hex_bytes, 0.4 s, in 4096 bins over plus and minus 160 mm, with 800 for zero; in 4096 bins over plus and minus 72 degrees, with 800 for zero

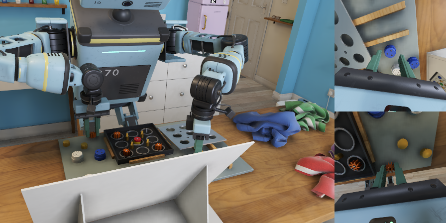R -221 525 850, -2 100 0, -90 -1 -44, 22. L 135 496 742, 1 100 0, -9 0 -100, 46. Base. Camera 557, 4 44 90, 100 -8 0

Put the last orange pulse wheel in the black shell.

8635BE61F80380280EE3480080080080080080095F800800800
